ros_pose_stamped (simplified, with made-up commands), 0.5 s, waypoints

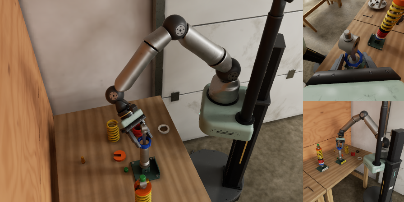R 356 418 212, -62 36 -70, 51 86 -1, 59. Base. Camera 157 1212 1168, 15 -73 -67, -98 -21 0
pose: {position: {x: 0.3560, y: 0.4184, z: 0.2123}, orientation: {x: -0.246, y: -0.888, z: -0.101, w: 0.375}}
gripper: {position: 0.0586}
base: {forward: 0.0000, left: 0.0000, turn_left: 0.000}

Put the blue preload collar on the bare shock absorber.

pose: {position: {x: 0.3556, y: 0.4185, z: 0.1129}, orientation: {x: -0.247, y: -0.889, z: -0.101, w: 0.373}}
gripper: {position: 0.0487}
base: {forward: 0.0000, left: 0.0001, turn_left: 0.000}
